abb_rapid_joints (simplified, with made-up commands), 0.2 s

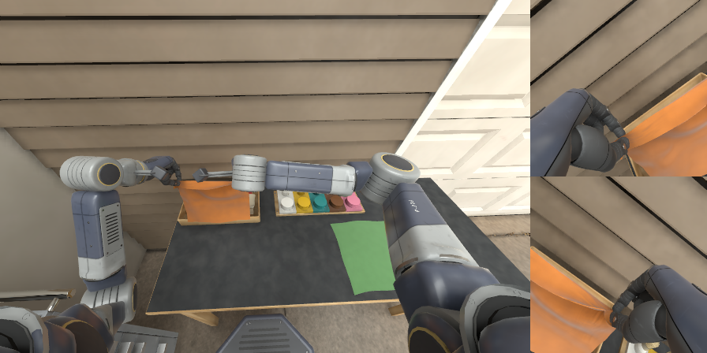R joints 10 83 -85 98 37 -84 83, 510 67 241, 17 10 -98, 98 10 18, 0, tips 15 48 122, 15 61 125, 7 45 63, -10 43 56, -22 42 51. L joints 45 39 -30 112 36 -95 3, 509 266 249, 16 -11 -98, -98 11 -17, 0, tips 16 -43 122, 16 -58 124, 7 -45 63, -10 -43 56, -22 -42 51. Torso joints 607. Base. Camera 115 -2 670, 70 -3 -72, -4 -100 0
T_ROB_R: MoveAbsJ [9.7,82.7,-84.7,98.0,37.2,-84.2,82.6], v10, fine, tool0;
T_ROB_R: g_MoveTo 0.0;
T_ROB_R: Set_thumb [15.1,47.6,122.1];
T_ROB_R: Set_index [15.5,61.4,124.7];
T_ROB_R: Set_middle [6.9,44.7,62.6];
T_ROB_R: Set_ring [-10.4,43.2,56.0];
T_ROB_R: Set_little [-21.9,41.7,50.5];
T_ROB_L: MoveAbsJ [45.1,39.0,-30.5,112.0,36.3,-95.4,3.2], v10, fine, tool0;
T_ROB_L: g_MoveTo 0.0;
T_ROB_L: Set_thumb [16.4,-43.5,121.9];
T_ROB_L: Set_index [16.0,-57.8,123.7];
T_ROB_L: Set_middle [6.5,-44.8,62.6];
T_ROB_L: Set_ring [-10.2,-43.2,55.9];
T_ROB_L: Set_little [-22.1,-42.0,50.9];
Set_torso [607.5];
Set_base [0.0,0.0,0.0];

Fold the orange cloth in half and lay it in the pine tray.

T_ROB_R: MoveAbsJ [10.2,81.9,-84.8,95.0,35.7,-81.0,80.8], v150, fine, tool0;
T_ROB_R: Set_thumb [16.4,57.8,118.0];
T_ROB_R: Set_index [17.9,47.5,119.7];
T_ROB_R: Set_middle [6.8,44.6,63.3];
T_ROB_R: Set_ring [-10.6,43.5,55.9];
T_ROB_R: Set_little [-21.3,41.3,51.1];
T_ROB_L: MoveAbsJ [43.7,39.5,-30.6,108.6,35.4,-91.8,2.4], v100, fine, tool0;
T_ROB_L: Set_thumb [16.5,-53.1,117.8];
T_ROB_L: Set_index [17.5,-46.9,119.7];
T_ROB_L: Set_middle [6.5,-44.4,63.1];
T_ROB_L: Set_ring [-10.4,-43.4,55.8];
T_ROB_L: Set_little [-21.6,-41.9,51.1];
Set_base [0.1,0.0,0.0];
